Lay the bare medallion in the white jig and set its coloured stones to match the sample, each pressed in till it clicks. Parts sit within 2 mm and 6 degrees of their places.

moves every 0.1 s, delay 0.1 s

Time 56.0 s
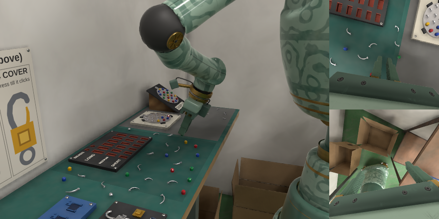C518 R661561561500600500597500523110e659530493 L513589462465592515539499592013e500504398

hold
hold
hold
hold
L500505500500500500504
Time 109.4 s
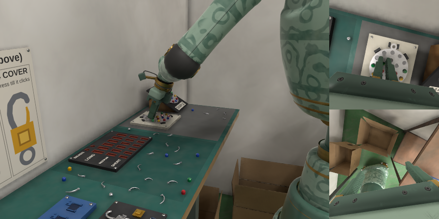C518 R662561561500600500597500523110e660530493 L485590509465593515539500592008e511525430

L500500500500500500510
L500500500500500500505
hold
hold
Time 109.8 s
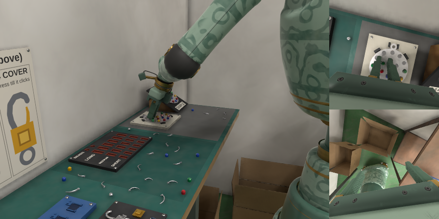C518 R662561561500600500597500523110e660530493 L485590510465593515539500592013e511525430

L500499499
L500493500
L501487498
L503485487500499500500e492493485
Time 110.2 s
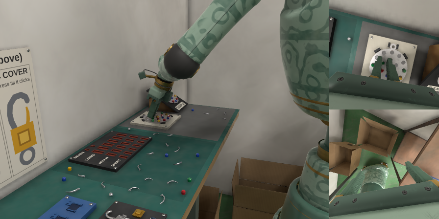C518 R661561561500600500597500523110e660530493 L485588509465593515539500592013e511525430

L507487474500497500500
L510491462500496500500
L512494453500496500500
L513497450500496500500
